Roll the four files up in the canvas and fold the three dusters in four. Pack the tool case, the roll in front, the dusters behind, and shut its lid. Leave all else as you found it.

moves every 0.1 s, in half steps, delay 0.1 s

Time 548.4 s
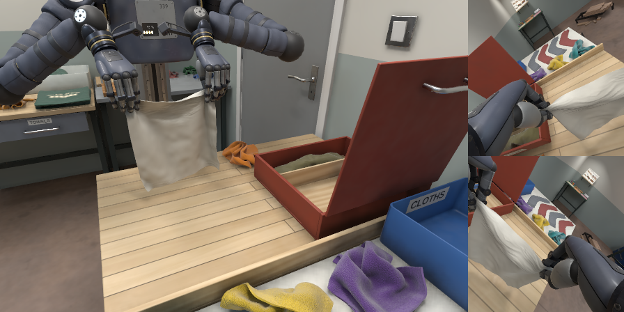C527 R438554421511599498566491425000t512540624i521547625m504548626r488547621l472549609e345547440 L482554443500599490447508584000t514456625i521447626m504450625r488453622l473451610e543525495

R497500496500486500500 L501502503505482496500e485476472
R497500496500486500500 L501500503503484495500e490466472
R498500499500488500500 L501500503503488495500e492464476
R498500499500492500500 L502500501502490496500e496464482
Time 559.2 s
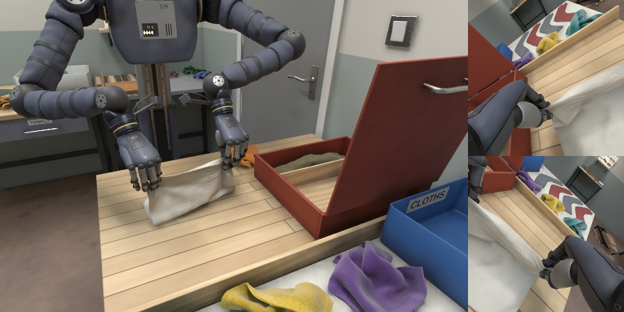C527 R452599399506600506565500424000t512541624i521547625m504549626r488547621l472549609e358559445 L496599425495600496445500584000t514456625i521447626m504450625r488453622l473451610e544527498

R519528472500496500500 L514528478500496500500
R518530471500496500500 L516528479500496500500
R519528472500496500500 L516526479500496500500
R515522476 L512522481
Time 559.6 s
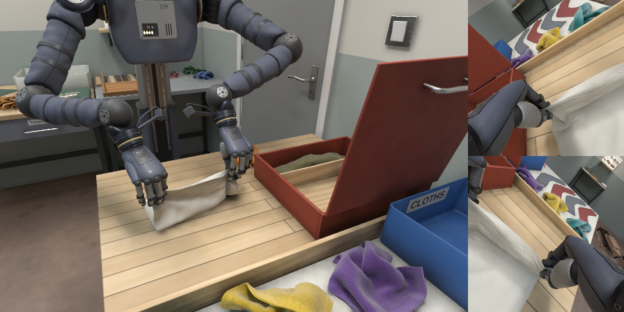C527 R456605393506600506567501426000t512541624i521547625m504549626r488547621l472549609e364559443 L499605421495600496443500582000t514456625i521447626m504450625r488453622l473451610e542530497

R511514483498498499500 L509516487500498500500
R504508493 L505508496
R501502498
hold
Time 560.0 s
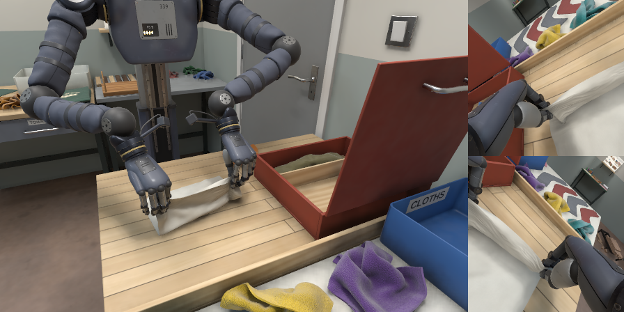C527 R458607391506600506568500427000t512541624i521547625m504549626r488547621l472549609e366559443 L500607419495600496443500582000t514456625i521447626m504450625r488453622l473451610e541531497

hold
R495498509499500497500 L496498507496498498500
R491498518496500495500 L492498516495498497500e504500505
R482498526492500494500 L483498527491500495500e505502507
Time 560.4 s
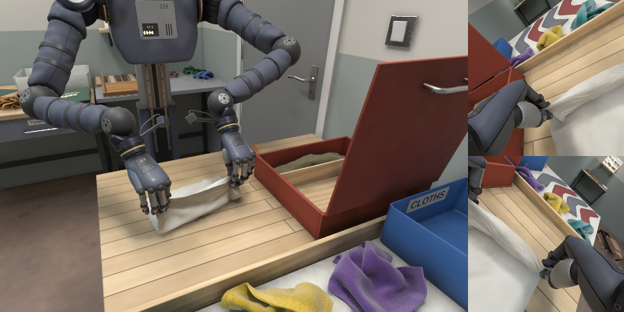C527 R457607393508600505568498427000t512541624i521547625m504549626r488547621l472549609e364560444 L499607421496600494442502581000t514456625i521447626m504450625r488453622l473451610e541531497

R478496534490500493500 L480496534489500494500
R476498537491500491500 L478498538490500493500
R478500538491500491500 L479500536490500493500
R477504535491500491500 L477504535490500493500
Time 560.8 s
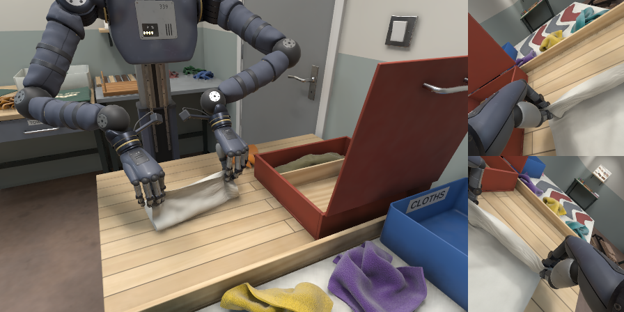C527 R452606401515599497567487427000t512540624i521547624m504549626r488547621l472549609e355562451 L494606429501599486443512581000t514456625i521447626m504450625r488453622l473451610e542534500

R480506534491500491500 L477506535490500493500
R477510535492500494500 L477510535490500493500e493518505
R479512536492498494500 L479512536490500493500
R478514534492500494500 L480514534491500495500
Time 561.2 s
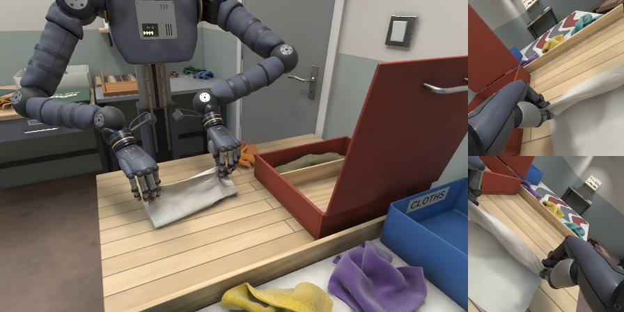C527 R447609408520597491567479429000t512540624i521547624m504549626r488547621l472549609e347564459 L489608436506597479443521580000t514456625i521447626m504450625r488453622l473451610e540538501

R479516532492500494500 L480516534491500495500
R481518533493500492500e471502537 L481518533492500494500
R481520531494500495500 L481520531494500495500
R481522531496500495500 L481522528494500495500
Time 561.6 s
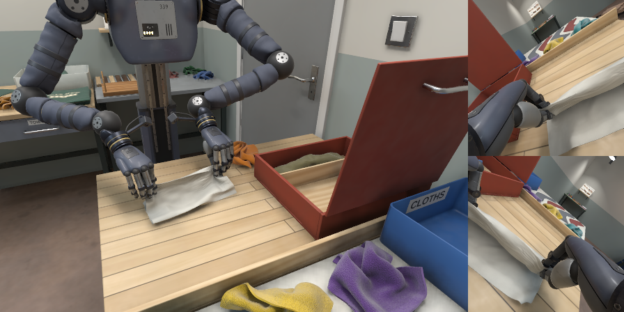C527 R443612415525596486566473430000t512540624i521547624m504549626r488547621l472549609e341565468 L485612442510596473444528578000t514456625i521448626m504450625r488453622l473451610e537544503

R483524527496500495500 L481526528496500495500e483520502
R486522522496500495500 L486522522496500498500e487514500
R490516515 L492514516496500498500
R494508508498500499500 L495506509
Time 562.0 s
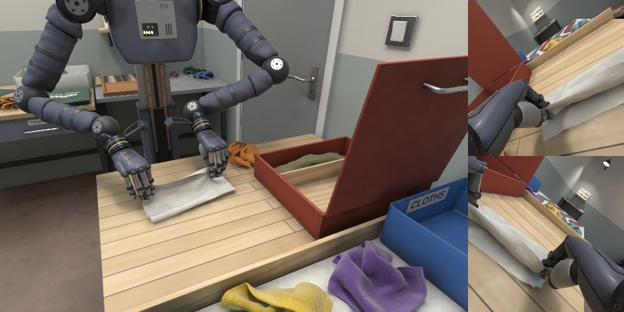C527 R440616419527595484565470430000t512540624i521547624m504549626r488547621l472549609e338566475 L483616446512595471445531578000t514456625i521448626m504450625r488453622l473451610e534548504

hold
hold
hold
R504492493502500501500 L505492494502500501500
R510480485504500505500 L510480485505500503500
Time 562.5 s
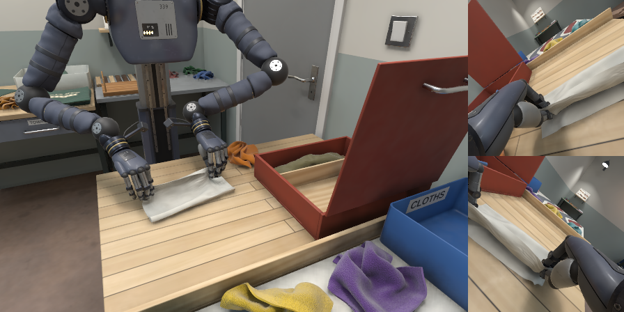C527 R440616419527595484565470430000t512540624i521547624m504549626r488547621l472549609e338566474 L483616446512595471445531578000t514456625i521448626m504450625r488453622l473451610e534548504

R516468474506500505500 L516468474508500506500
R519460467508500506500 L521460468510500507500
R522454466509500509500 L522456466510500507500e525460491
R524454467511500510500 L522454466510500507500e524456488
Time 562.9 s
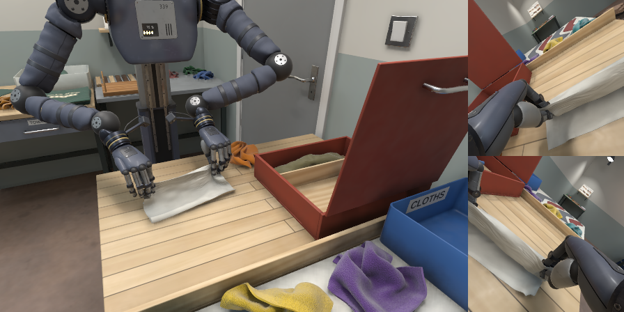C527 R444609413523597488566476429000t512540624i521547624m504549626r488547621l472549609e342564464 L486609441508597477444524579000t514456625i521448626m504450625r488453622l473451610e539541502

R525456466511498510500 L524456463510500507500
R524460463511500510500 L525460461511500508500
R526464459511500510500 L526464459514500507500
R527470458511500510500 L529470459513500509500
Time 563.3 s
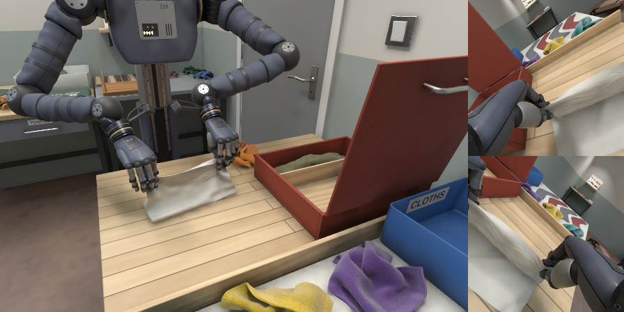C527 R449600406515599496567486427000t512541624i521547624m504549626r488547621l472549609e350561452 L491600434502599485443514581000t514456625i521447626m504450625r488453622l473451610e543533500

R528484456511500508500 L530486455511502508500e509470491
R528502456510502507500 L530502455510502507500e502478488
R526520459508502506500 L528518456506502505500
R523530465504502505500 L525530461504502505500
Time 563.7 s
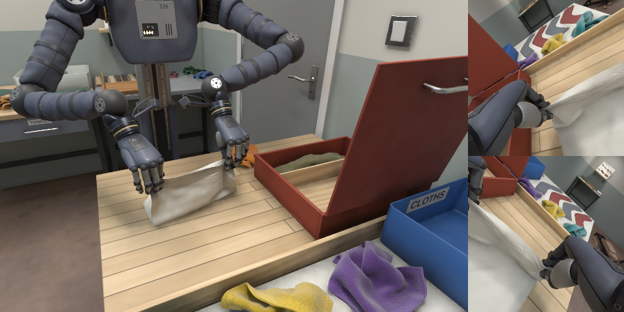C527 R454599397509600504568497426000t512541624i521547625m504549626r488547621l472549609e361559444 L497599424496600493443504582000t514456625i521447626m504450625r488453622l473451610e544528499

R518528471503502504500 L519528472505502503500
R512522481 L513520480
R506510492 L507510490
R501504498500500500500
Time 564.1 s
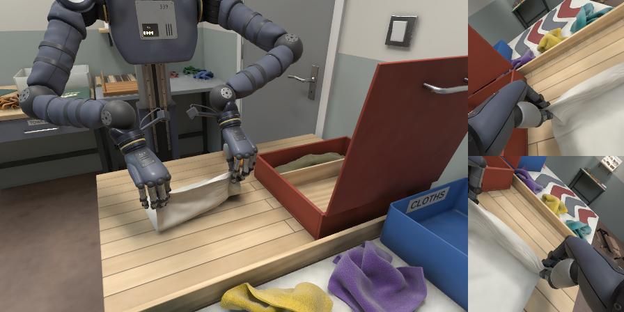C527 R458604392507600506567500426000t512541623i521547625m504549627r488547621l472549609e366559443 L501604418494600496444500583000t514456625i521447626m504450625r488453622l473451610e542530497

L499500502
hold
hold
hold
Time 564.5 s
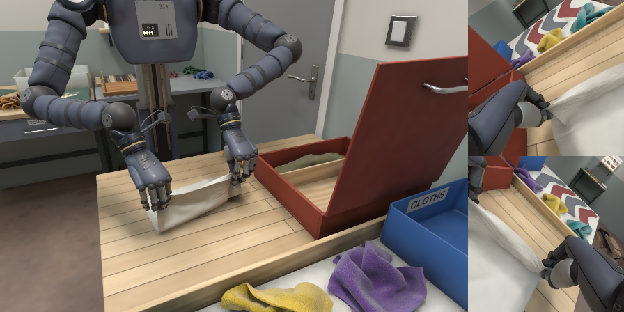C527 R458604392507600506567500426000t512541623i521547625m504549627r488547621l472549609e366559443 L501604419495600496444501583000t514456625i521447626m504450625r488453622l473451610e542530497

hold
R494502508496500498500 L496504507498500499500
R489508517494502495500 L490508515495500497500
R482512526492502494500 L484512526490500493500
R478514534489502490500 L481514533487502491500e499516511
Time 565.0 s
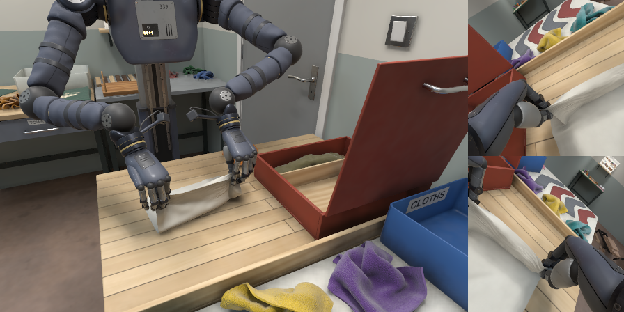C527 R457605394509600503566496425000t512541623i521547625m504549627r488547621l472549609e362561446 L500605421496600493444504583000t514456625i521447626m504450625r488453622l473451610e542532499

R476516537488502489500 L479516536487502491500
R476518537488502489500 L478516534487502491500
R477518535488500489500 L479518532487500491500
R477520535488498489500 L479520532486500493500
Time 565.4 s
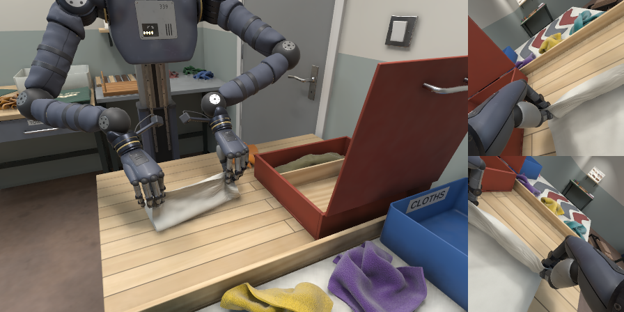C527 R451609402518598493565483426000t512541624i521547624m504549626r488547621l472549609e353565456 L495609428504598482446517582000t514456625i521448626m504450625r488453622l473451610e541537501

R477520535489498490500 L479520532486498493500
R477520535489498492500 L479520532489498492500
R478520534489498492500 L480520530489498492500e482526504
R478522534489498490500 L481522531489498492500e482524504
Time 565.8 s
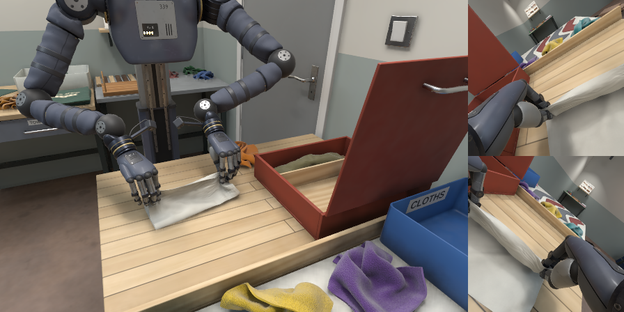C527 R446613409525596485564472429000t512541624i521547624m504549626r488547621l472549609e345567466 L490613434510596473446528579000t514456625i521448626m504450625r488453622l473451610e538543503

R478522534491498491500 L482524529489498494500e481526506
R481524533494498495500 L483522527493498496500
R484520526496500495500 L486518522496500495500
R489514517 L491514518497500496500
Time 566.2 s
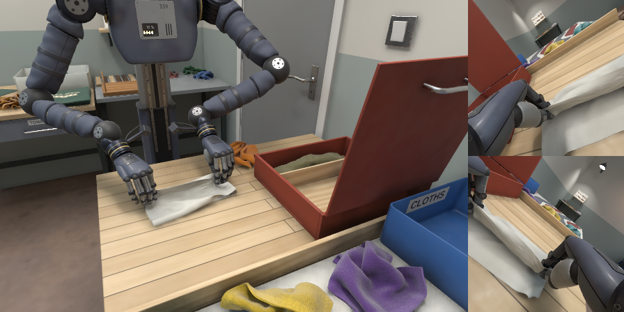C527 R442618416530593481563465431000t512540624i521547624m504549626r488547621l472549609e341568476 L487618440514593467447535577000t514456625i521448626m504450625r488453622l473451610e534549505

R494508508498500499500 L495508509
L499502502498500499500
L500500500
R500500500
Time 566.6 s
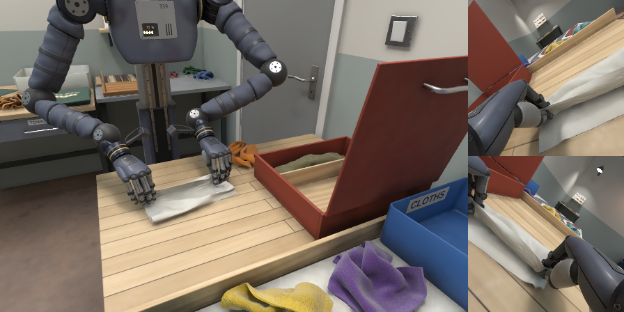C527 R442619417531593480563464431000t512540624i521547624m504549626r488547621l472549609e341568478 L486619441515593466447536577000t514456625i521448626m504450625r488453622l473451610e533550505

hold
L500500500
Rt507530485i498484492m501490494r499501501l500502500 Lt505467483i498520491m500507496r500499500l499499500
Rt505513494i499499498m500502497r499509501l499508501 Lt503486493i499506497m500497499r500493500l498492501
Rt503493500i500515501m499515501r500516501l499518501 Lt501510499i500490499m500488500r499482500l498484501
Rt502485501i501519502m498514500r500518500l500520500 Lt501518500i500485499m501488500r500485500l500483500
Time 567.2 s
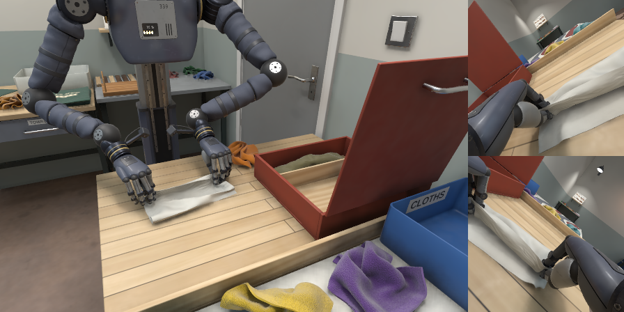C527 R442619417530593480563464431000t513542623i521548625m506552626r487552622l472553610e341568478 L486619441515593466447536577000t514456624i521446626m503448624r488449622l471447610e533550505

Rt504481502i500518501m498514499l501514499 Lt501522500i500485499m501484501
Rt501487501i500512500r500507499 Lt500515500m500490501r501493500
Rt500496500i500505499m499504499 Lt500505500i500497500m500495501r500495500l501496499
Ri500501500
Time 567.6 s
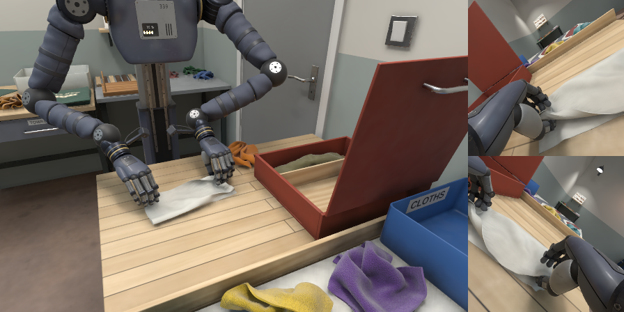C527 R442619417530593480563464431029t515525624i521569625m503568625r487568621l472570609e341568478 L486619441515593466447536577030t515476624i521431625m504431625r488433622l472432610e533550505

Rr500501500 Lt500498500i500501500
Lt500495500r500504500l500504500
Lt501491498i500503499m500501499
Lt501489498i500505499m500502499
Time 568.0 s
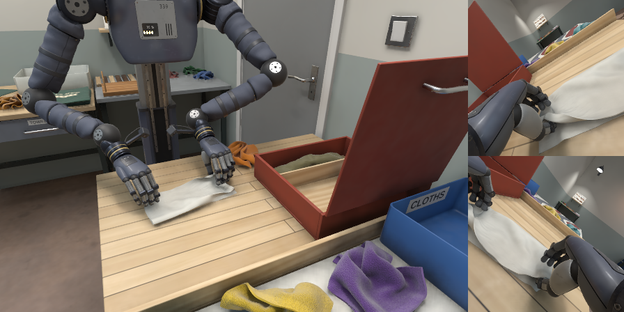C527 R442619417530593480563464431028t515525624i521568626m504568625r487568621l472570609e341568478 L486619441515593466447536577024t515471624i521432625m504432625r487435622l472433609e533550505

Lt500492498r500502500l500502500
R500498500 Lt500498500i500501500m500501500
Lt500502501r500502500l500501500
L500498500t500504502l500501500
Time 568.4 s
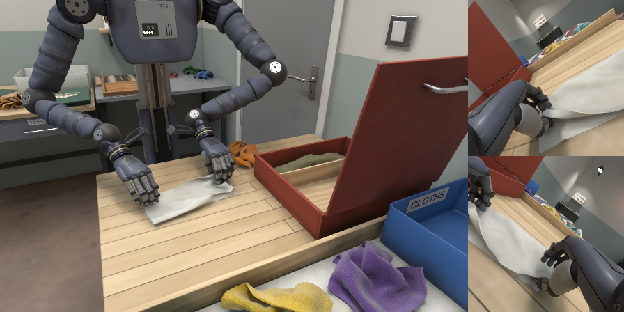C527 R442619417530593480563464431028t515525624i521568626m504568625r487568621l472570609e341568478 L486619441515593466447536577015t516465623i521436624m504434624r487437622l472435609e533550505

Li500499501l500502500
R500498500 Lt499503501r500501500
R498498504e496498498 L498498504r500501500
R496498507e492498503 L496498507m500501501r500502500l500501500
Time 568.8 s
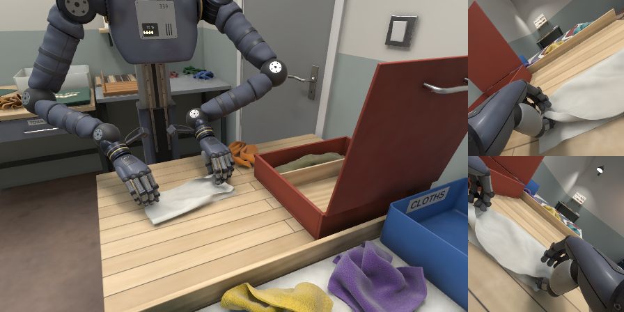C527 R442619417530593480563464431028t515525624i521568626m504568625r487568621l472570609e340568478 L486619441515593466447536577020t515469624i521435625m504434624r488438622l473437609e533550505

R493500512e491498509 L491500513
R489500517e490496515 L489500517l500501500
R487498520e487496520 L487498520m500501500l500501500
R486498522e486496522 L486498522t500505500i500498500m500498500r500492500l500492500
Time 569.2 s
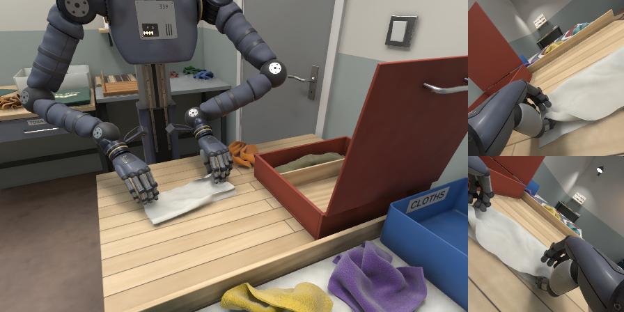C527 R440618420531593480563464431028t515525624i521568626m504568625r487568621l472570609e338567481 L484618444515593466447536577020t515469624i521435625m504435625r488440622l473437609e533551506

R485500524e484496521 L485500524
R485500524e484494521 L485500524i500498500
R485498524e485494519 L485498524502500501500m500499500
R485496524502500501500e484492517 L485496524
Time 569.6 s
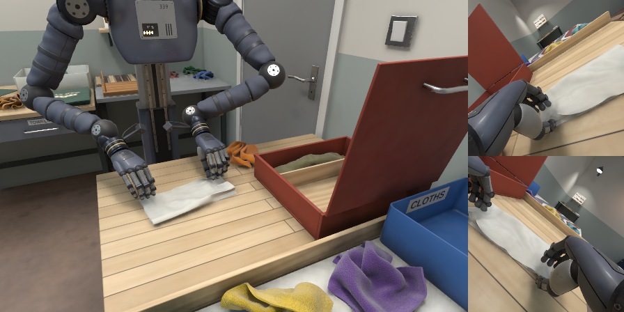C527 R436618425531593480563464431028t515525624i521568626m504568625r487568621l472570609e335566485 L481618450515593467447536577026t515474624i521433625m504433625r488432622l473430609e532553507

R486490522503500504500e483490507 L486490522505504503500
R486482522506500505500 L487482520507506504500
R488470519510500507500 L489470517511506506500
R491458513511500510500 L490458515512508507500e522474496
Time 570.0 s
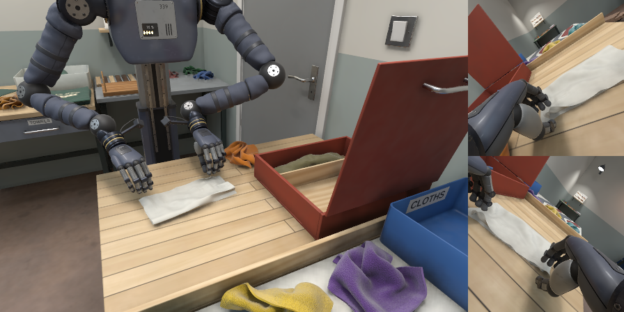C527 R433614430527595484564470430028t515525624i521568626m504568625r487568621l472570609e330563485 L478614454511595471449530580026t515474624i521432625m504432625r488432622l473429609e534551508

R495448509512500511500 L494446511514510507500e529464493
R497440505512500511500 L497440505516510508500e533460493
R500436500514498512500 L501438498515510510500e532458494
R504436497514498512500 L503438495515510510500e530456495
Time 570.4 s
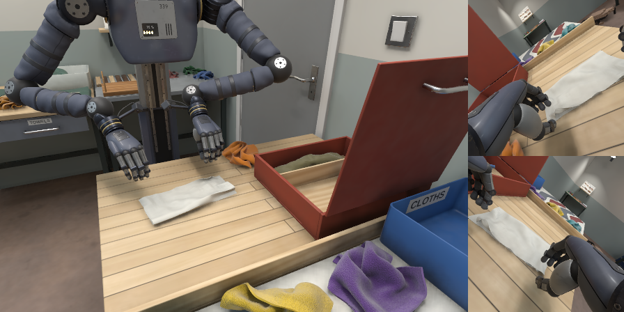C527 R432604431520598491566480428028t515525624i521568626m504568625r487568621l472570609e329560475 L476604456504598480453520586026t515474624i521432625m504432625r488432622l473429609e540543506

R505444496512500511500 L505444496514508507500e525458495
R505456496509500509500 L503454495511508506500
R502470496506498505500 L502470496507506504500
R501486498 L501486498
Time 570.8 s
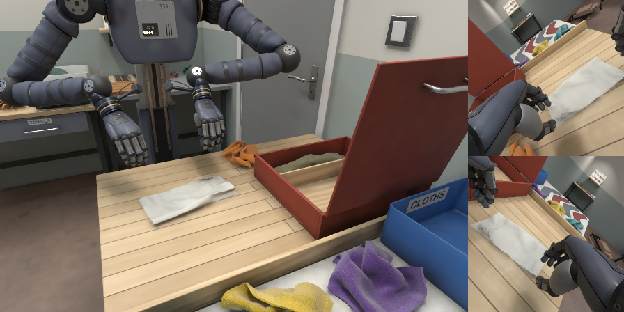C527 R432592431513599500568491427028t515525624i521568626m504568625r487569621l472570609e331558467 L477592455498599489458509590026t515474624i521432625m504432625r488432622l473429609e545536506

R500496500
hold
hold
R498500499 L500502496500506500500t500509500i500492500m500491500r500491500l500492500
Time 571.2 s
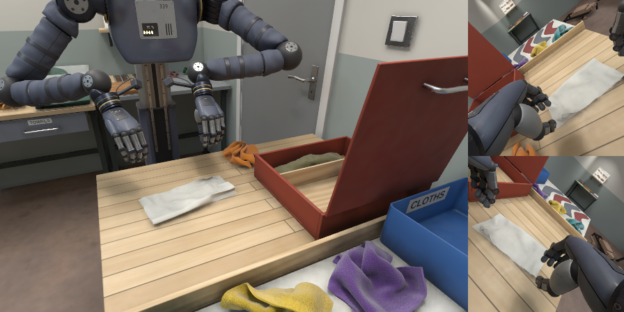C527 R432592431512599500568491427028t515525624i521568626m504568625r487569621l472570609e332558467 L477592455497599489458509590026t515474624i521432625m504432625r488432622l473429609e545536506

R496498500 L497504489501514498500t500512500i500488500m500488500r500489500l500489500
R490496502 L496504482501524498500r500490500l500491500
R487496502 L493506478501530498500l500495500
R486496501 L494508477501532498500e512472495
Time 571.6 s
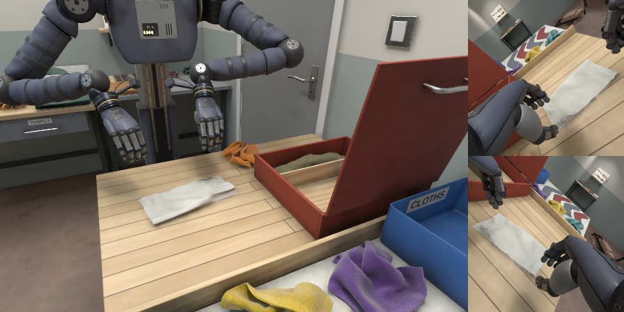C527 R430591431512599500568491427028t515525624i521568626m504568625r487569621l472570609e330556467 L476593451497599490476509597050t515485624i521421625m504421625r487421622l473419609e547533506

R486496501 L492508476501532498500
R487496502 L493506474502532496500
R487494502 L492506476502532496500
R487494502 L494506477501532498500
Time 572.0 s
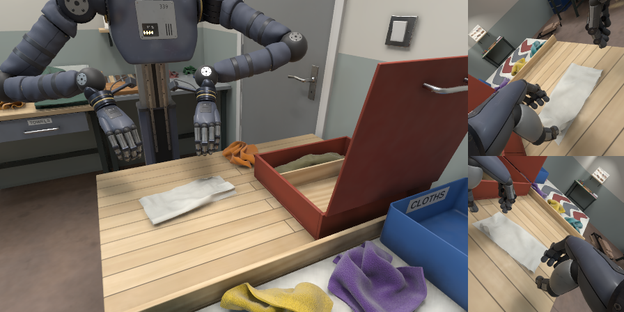C527 R427590431513599500568491427028t515525624i521568626m504568625r487569621l472570609e327554467 L474595446497600493500507600050t515486624i521420625m504420625r487421622l473418609e548527504

R486496501 L494506477501532498500
R486496501 L494506477501532498500e501472485
R487496502 L492508476503534499500e500466479
R488496501 L492510477504534497500
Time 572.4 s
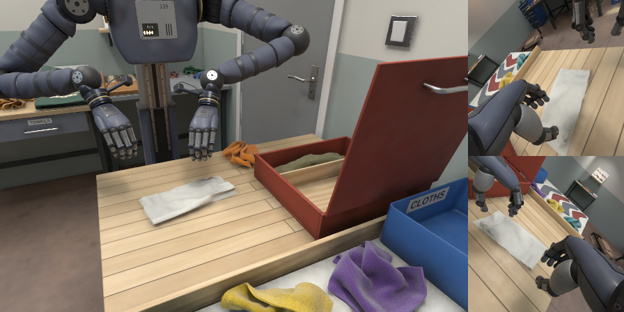C527 R425589432512599500568491427028t515525624i521568626m504568625r487569621l472570609e323551468 L473596441497600494521506598050t515486624i521420625m504420625r487421622l473418609e549521501

R487496500 L492510477502532496500
R486496501 L493510478501532498500
R486494504 L495512479501532498500
R489494503 L492516477501532498500
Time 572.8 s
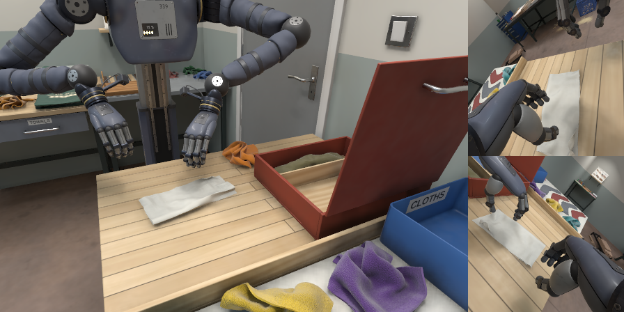C527 R422588432513599500568491427028t515525624i521568626m504568625r487569621l472570609e320548468 L472599436498600496547504588050t515486624i521420625m504420625r487421622l473418609e547516496

R491496500 L491520475503532499500
R491498500 L490526472503532499500
R493500501 L490530472501532498500
R495500502 L490532477501532498500
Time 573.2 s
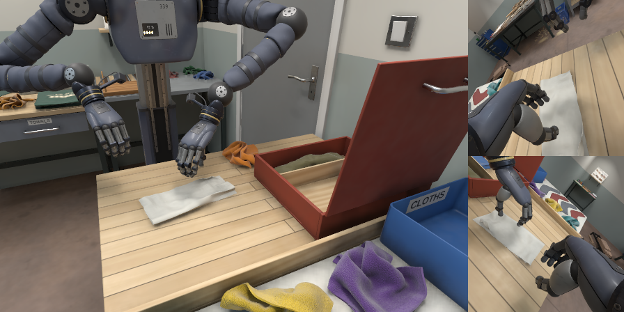C527 R420588432513599500568491427028t515525624i521568626m504568625r487569621l472570609e319546468 L470604431499600498565502576050t515486624i521420625m504420625r487421622l473418609e540509486

R495498502 L492534477500532500500
R495498502 L493538478500530500500
R496498500 L492542480501526498500
R496498500 L495544488501516498500
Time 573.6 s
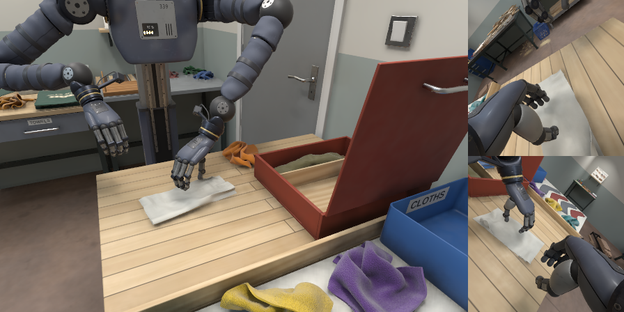C527 R419588432512599500568491427028t515525624i521568626m504568625r487569621l472570609e317544468 L468613426499600499580501560050t515486624i521420625m504420625r487421622l473418609e524502473

L498540495500506500500
L502526501
L501510503
R502500501 L500500500500500500500
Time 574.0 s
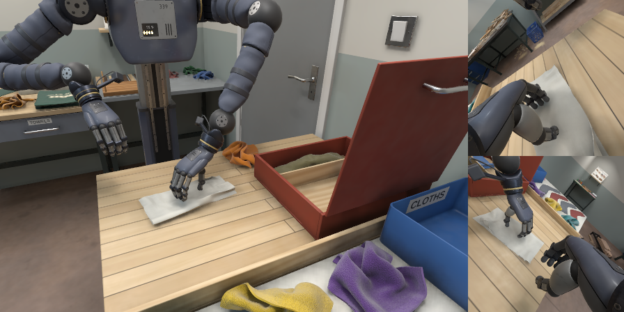C527 R419587432512599500568491427028t515525624i521568626m504568625r487569621l472570609e317544468 L468618426499600499582501558050t515486624i521420625m504420625r487421622l473418609e521506471

hold
L498500499
hold
L502508501
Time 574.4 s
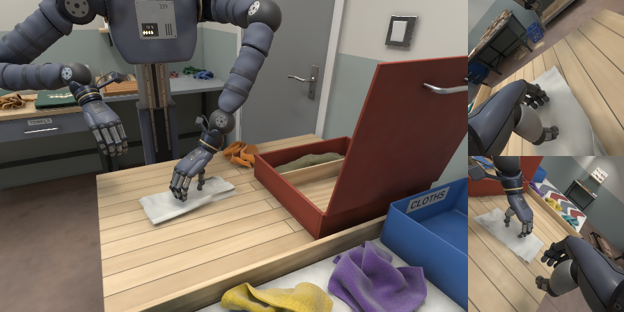C527 R419588432513599500568491427028t515525624i521568626m504568625r487569621l472570609e317544468 L468619426499600499582501558050t515486624i521420625m504420625r487421622l473418609e520506471

L502512501
hold
hold
hold
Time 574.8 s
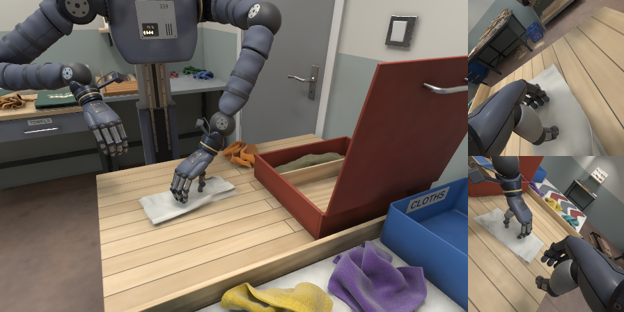C527 R419587432512599500568491427028t515525624i521568626m504568625r487569621l472570609e317544468 L468620426499600499582501558050t515486624i521420625m504420625r487421622l473418609e520507471

L500502500
L500504500
L499504502
hold
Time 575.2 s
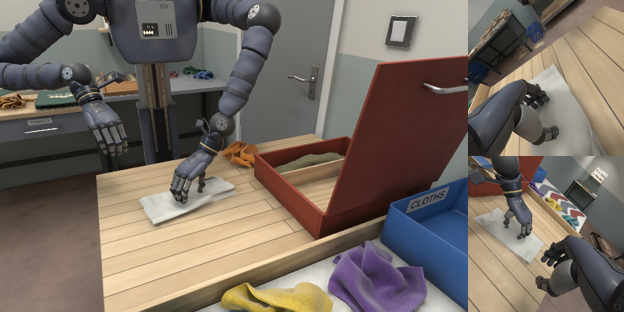C527 R419587432512599500568491427028t515525624i521568626m504568625r487569621l472570609e317544468 L468621426499600499582501558050t515486624i521420625m504420625r487421622l473418609e520508471

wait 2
L500502500t500494500i500505500m500505500r500505500l500504500
hold
L498504499i500505500m500505500r500505500l500504500
L497504496t500496500i500505500m500505500r500506500l500504500
